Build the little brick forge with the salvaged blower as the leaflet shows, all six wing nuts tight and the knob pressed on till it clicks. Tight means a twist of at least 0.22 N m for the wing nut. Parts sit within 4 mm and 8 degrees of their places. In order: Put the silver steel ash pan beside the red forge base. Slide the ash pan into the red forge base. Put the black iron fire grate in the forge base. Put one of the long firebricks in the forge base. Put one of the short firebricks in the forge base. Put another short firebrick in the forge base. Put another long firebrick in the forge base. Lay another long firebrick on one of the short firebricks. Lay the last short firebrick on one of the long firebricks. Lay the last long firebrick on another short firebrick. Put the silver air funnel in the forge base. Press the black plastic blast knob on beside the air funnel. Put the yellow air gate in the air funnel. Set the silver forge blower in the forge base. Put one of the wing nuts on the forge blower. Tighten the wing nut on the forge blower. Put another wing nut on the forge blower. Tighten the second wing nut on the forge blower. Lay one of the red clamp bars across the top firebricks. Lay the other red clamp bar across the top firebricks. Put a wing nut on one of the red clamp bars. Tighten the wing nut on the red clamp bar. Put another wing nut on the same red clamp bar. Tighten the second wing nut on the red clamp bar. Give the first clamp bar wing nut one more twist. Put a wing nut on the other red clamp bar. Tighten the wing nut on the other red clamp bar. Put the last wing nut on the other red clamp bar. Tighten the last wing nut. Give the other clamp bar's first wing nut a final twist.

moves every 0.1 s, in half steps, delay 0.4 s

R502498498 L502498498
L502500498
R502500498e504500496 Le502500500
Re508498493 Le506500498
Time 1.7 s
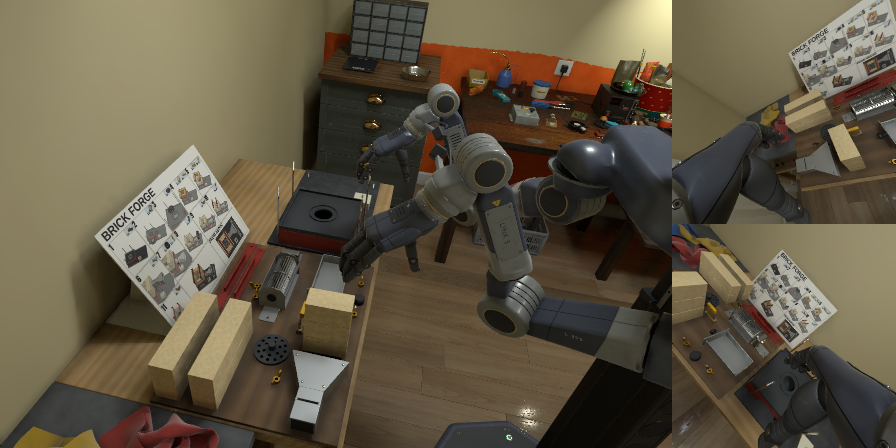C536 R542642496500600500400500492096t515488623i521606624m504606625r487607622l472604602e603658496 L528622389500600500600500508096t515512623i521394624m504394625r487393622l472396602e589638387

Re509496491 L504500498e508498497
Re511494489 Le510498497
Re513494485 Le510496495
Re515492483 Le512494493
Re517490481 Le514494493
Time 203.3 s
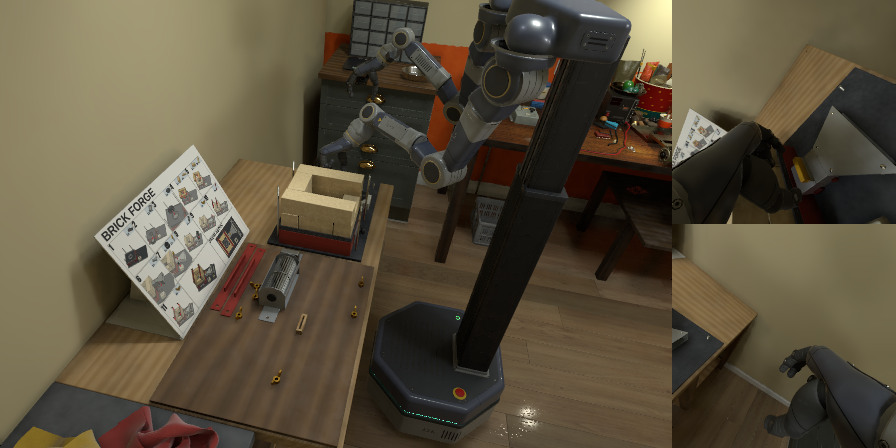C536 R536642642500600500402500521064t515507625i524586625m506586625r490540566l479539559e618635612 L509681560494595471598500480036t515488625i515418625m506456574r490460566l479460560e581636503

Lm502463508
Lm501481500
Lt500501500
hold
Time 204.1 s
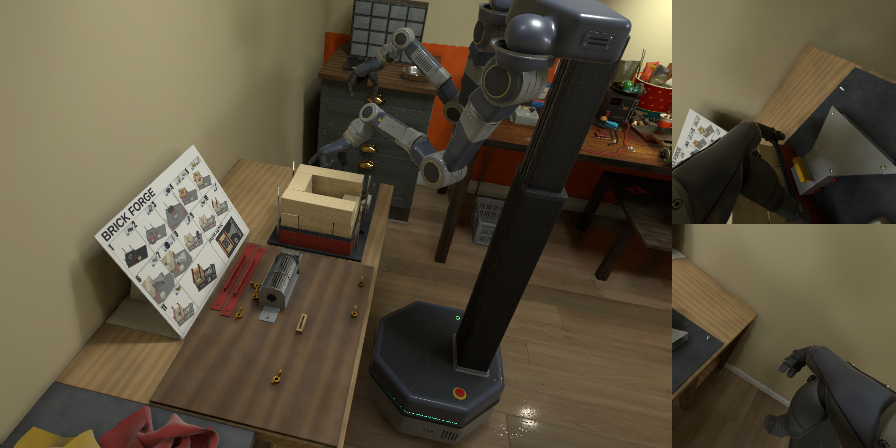C536 R536642642500600500402500521064t515507625i524586625m506586625r490540566l479539559e618635612 L509681560494595471598500480096t515512623i524396625m506394625r490460566l479460560e581636503

L497404478502500500500t500495501i500499499m500504500
L489416453504500498500i500496498
L481438427506500498500i500496498
L476466407506500498500t500498500i500494498m500502500
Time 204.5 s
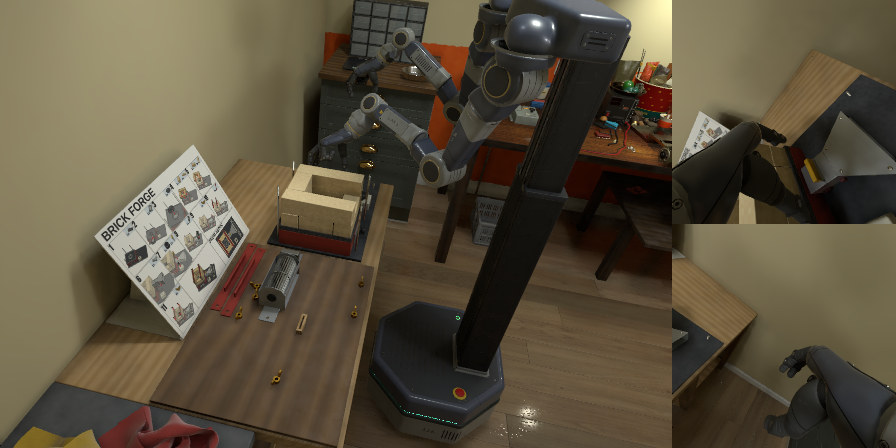C536 R536642642500600500402500521064t515507625i524586625m506586625r490540566l479539559e618635612 L509671559494595471598500480092t515508624i523403627m506398625r490460566l479460560e581636504

L473490398508500497500t500483502i500501500m500510500r500500498l500500498
L473502394508500499500t500501499i501496498m501500500r500500501l500501500
L475504393508500499500i501495498r500500501
L475504395508500497500m500495500r500500501
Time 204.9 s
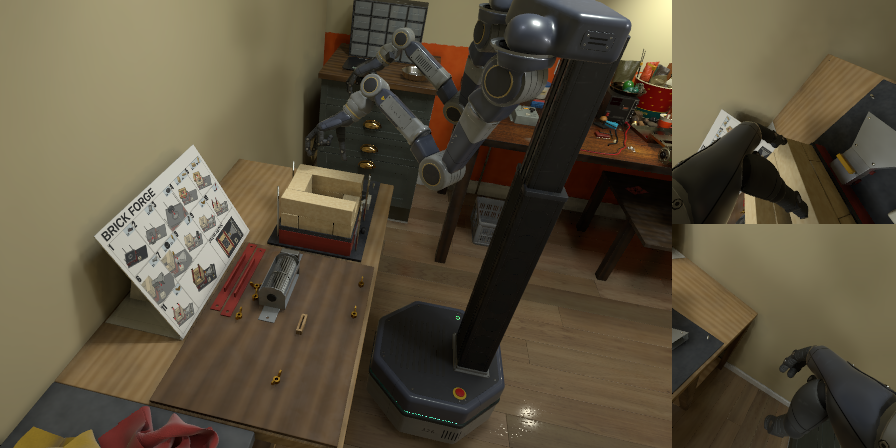C536 R536642643500600500402500521064t515507625i524586625m506586625r490540566l479539559e618635612 L505655548495597474598500480086t515504625i523405627m506401625r490460566l479460560e580636502

L473504396508500497500i500495498
L471506396508500499500i500496498
L473506396510500499500t500501500i500495498
L473504394510500497500t500484502i500499500m500508500r500499498l500499499
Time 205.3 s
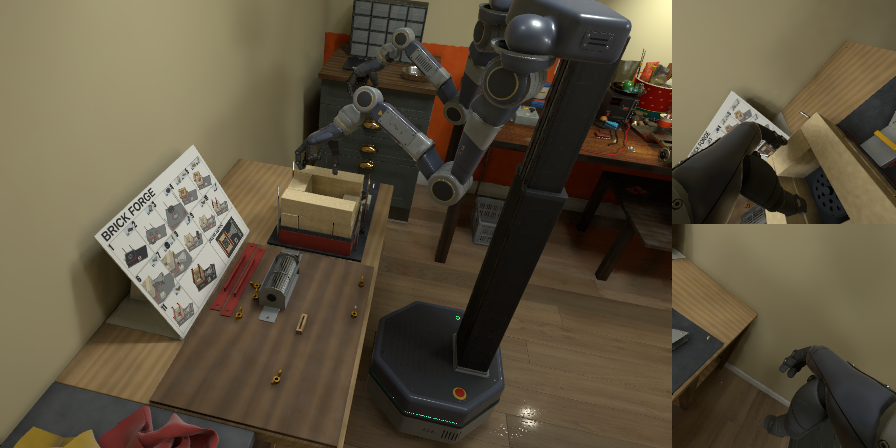C536 R536642642500600500402500521064t515507625i524586625m506586625r490540566l479539559e618635612 L499655525496598481598500480083t515502625i523405627m507402625r490460566l479461559e584640492

L473504394508500499500t500501500i501494498m501500500r500499500l500499500
L473506396508500499500t500503499i501496498m500498500
L475506395508500499500i501496498r500500501
L473504396508500499500i500497498
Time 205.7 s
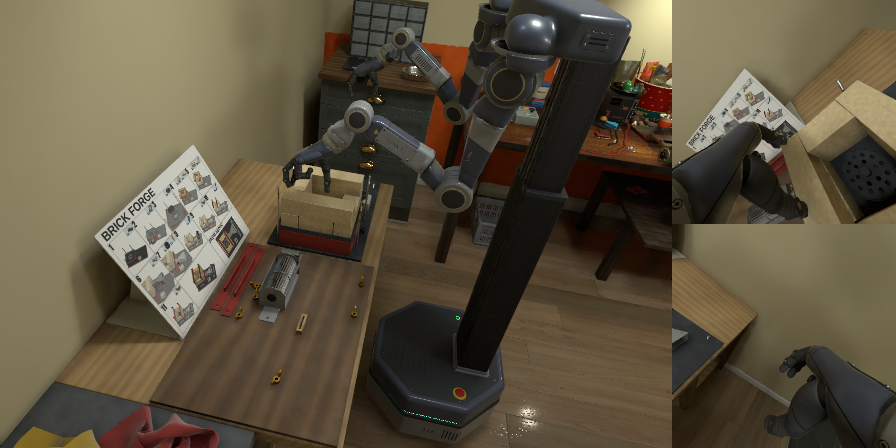C536 R536642642500600500402500521064t515507625i524586625m506586625r490540566l479539559e618635612 L493656502498599487598500480086t515504625i523405627m506402625r490460566l479461559e586641486

L473506398508500497500t500501500i500496498
L475520401508500497500i500496498e450486495
L478540411508500499500i501494498
L486566437
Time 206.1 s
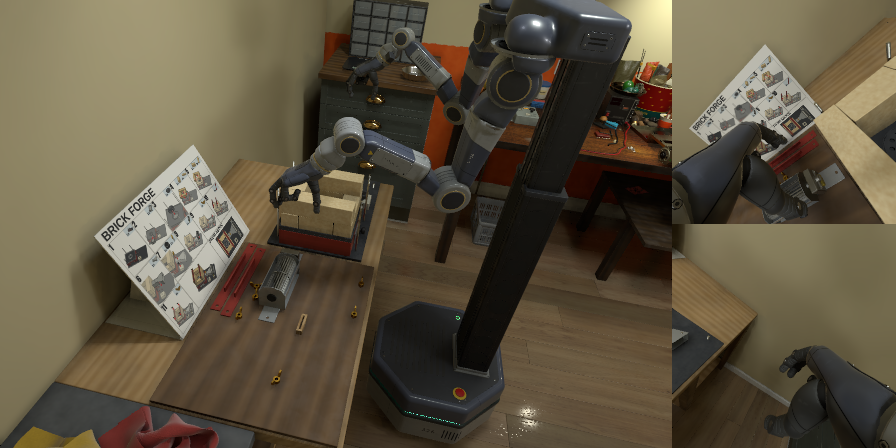C536 R536642642500600500402500521064t515507625i524586625m506586625r490540566l479539559e618635612 L487658480499600494598500479086t515504624i524405627m506402625r490459566l478460559e582641485

L494584464502500500500
L499584486
L502568498i500496498
L504538502i500496498
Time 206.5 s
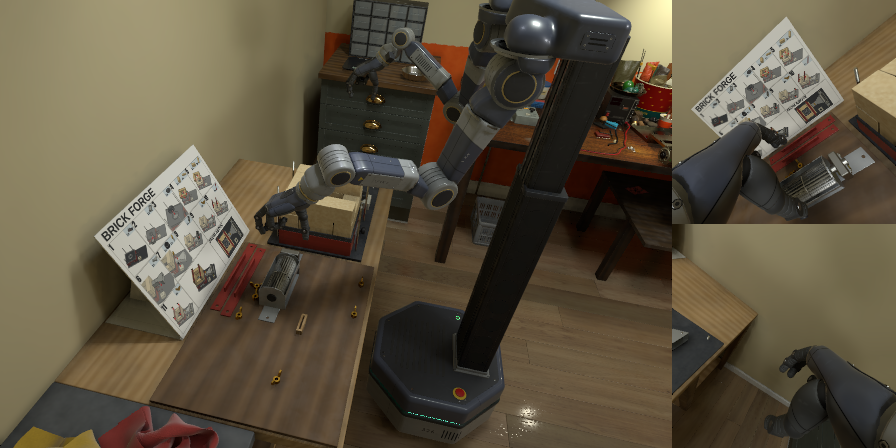C536 R536642642500600500402500521064t515507625i524586625m506586625r490540566l479539559e618635612 L481664460500600500598500479087t515505624i524404627m506402625r490459566l478460559e572638483

L502512500i500496498
L502500500i500496498
Li500496498
hold
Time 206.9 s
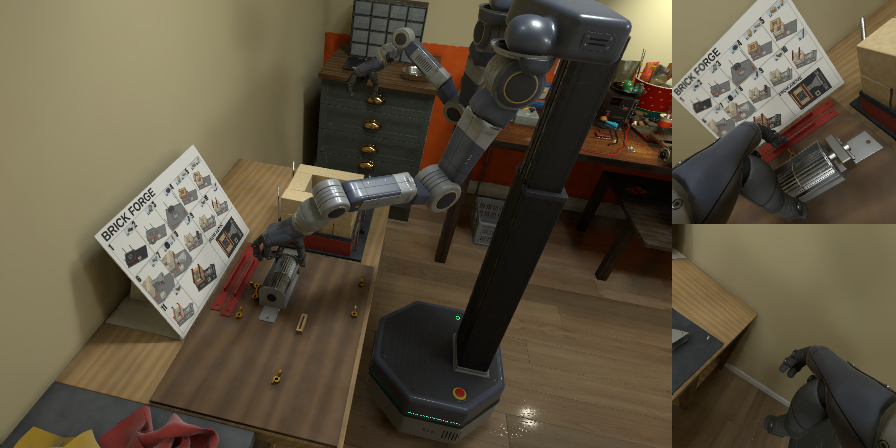C536 R536642642500600501402500521064t515507625i524586625m506586625r490540566l479539559e618635612 L481681457501600501598499479087t515505624i524403627m506402625r490459566l478460559e573638482

hold
L502500500
L502500502
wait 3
L502524498
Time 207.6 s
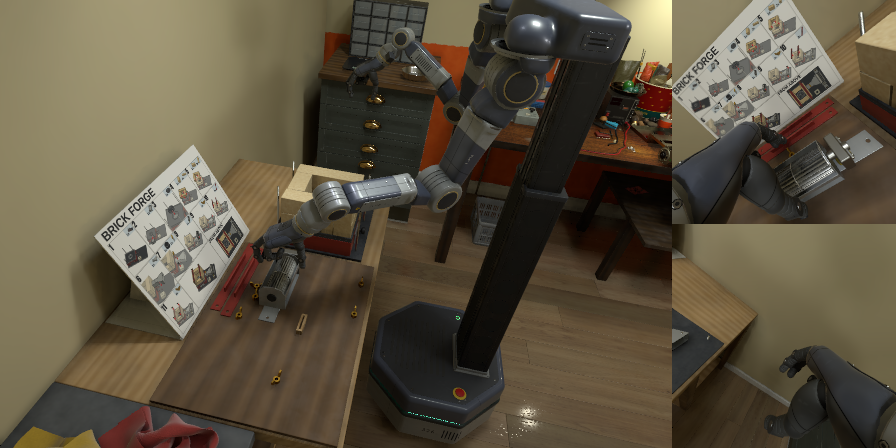C536 R536642642500600500402500521064t515507625i524586625m506586625r490540566l479539559e618635612 L480681457500600500598500479087t515505624i523404627m506402625r490459566l478460559e574639482

L500548498
L502550498
L502538498500498502500
L502522498
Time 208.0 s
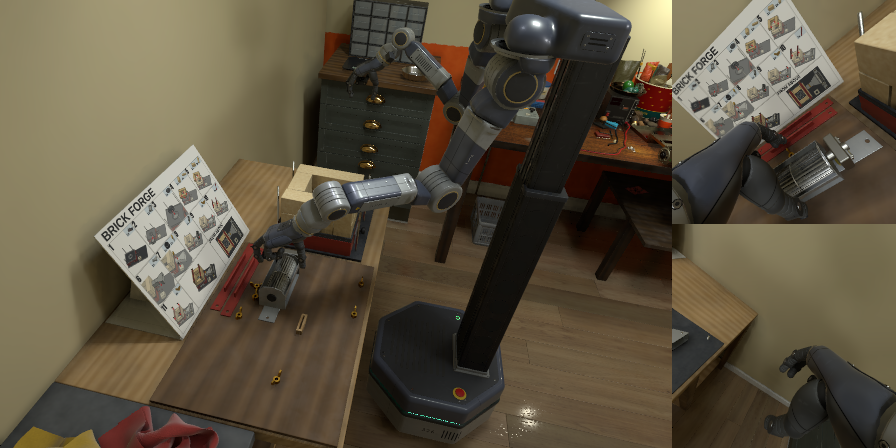C536 R536642642500600501402500521064t515507625i524586625m506586625r490540566l479539559e618635612 L480682457500600500598500479087t515505624i523404627m506402625r490459566l478460559e574639482

hold
hold
hold
Lt500496500i500496498m500504500
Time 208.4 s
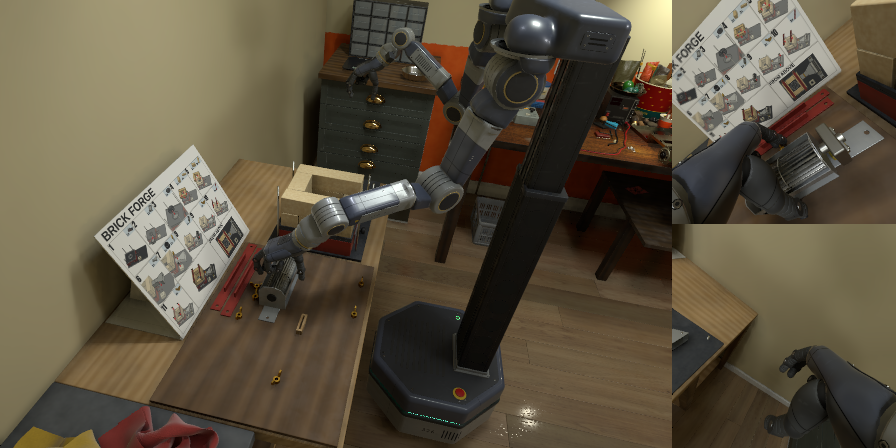C536 R536642642500600501402500521064t515507625i524586625m506586625r490540566l479539559e618635612 L480692457500600501598500480087t515505624i523404627m506402625r490459566l478460559e575639481

Lt500495500i500497498m500505500
Lt500495500m500505500
Lt500495500i501497498m500505500
Lt500495500i501496498m500505500
Lt500495500i501496498m500505500
Lt500496500i500491498m500505500
